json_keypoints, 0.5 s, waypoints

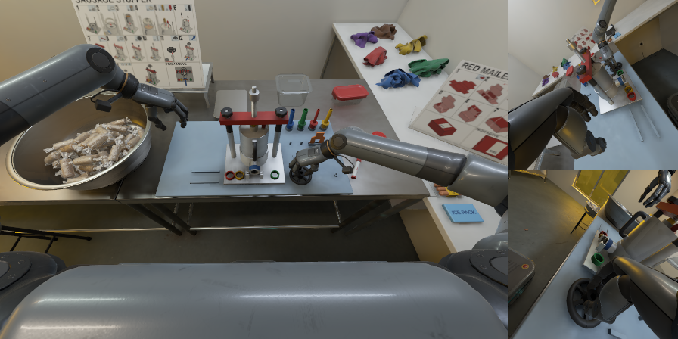R 480 -190 38, 0 0 -100, 12 99 0, 18, tips 17 29 123, 25 63 125, 6 65 123, -13 40 64. L 549 258 233, 0 0 -100, -31 95 0, 42, tips 17 -17 123, 26 -77 124, 6 -76 124, -13 -41 66. Base. Head 0 58. Camera 118 -1 654, 52 0 -85, -1 -100 0
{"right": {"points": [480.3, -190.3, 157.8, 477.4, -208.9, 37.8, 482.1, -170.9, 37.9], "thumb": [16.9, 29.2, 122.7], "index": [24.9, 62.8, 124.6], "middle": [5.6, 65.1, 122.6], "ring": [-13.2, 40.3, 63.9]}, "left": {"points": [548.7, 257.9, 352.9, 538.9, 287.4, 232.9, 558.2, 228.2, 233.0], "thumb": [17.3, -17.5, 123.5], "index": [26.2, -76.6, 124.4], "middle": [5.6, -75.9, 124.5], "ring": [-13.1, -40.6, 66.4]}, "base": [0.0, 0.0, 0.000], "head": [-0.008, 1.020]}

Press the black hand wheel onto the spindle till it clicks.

{"right": {"points": [477.9, -170.5, 218.5, 475.9, -182.1, 98.5, 478.8, -159.0, 98.5], "thumb": [20.0, 54.1, 113.3], "index": [23.9, 46.8, 118.6], "middle": [5.6, 56.3, 119.3], "ring": [-13.2, 40.4, 59.2]}, "left": {"points": [549.3, 258.1, 352.7, 539.4, 287.4, 232.7, 558.7, 228.4, 232.7], "thumb": [17.2, -17.8, 123.5], "index": [26.5, -77.1, 124.4], "middle": [5.6, -75.6, 124.4], "ring": [-13.3, -40.7, 65.9]}}
